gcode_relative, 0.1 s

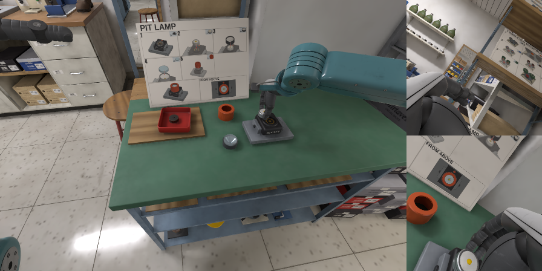R 571 -326 97, 1 0 -100, 92 -38 1, 29, tips 15 24 124, 21 69 126, 4 67 125. L 513 103 402, 43 -90 -7, -86 -40 -31, 96, tips 15 12 123, 21 -106 124, 4 -106 125. Base. Camera 200 -21 454, 65 -18 -73, -27 -96 0

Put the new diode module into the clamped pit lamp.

T1 G91 G1 X-2.1 Y-7.8 Z-3.8 A0.2 B-0.1 C-0.5 S14.4
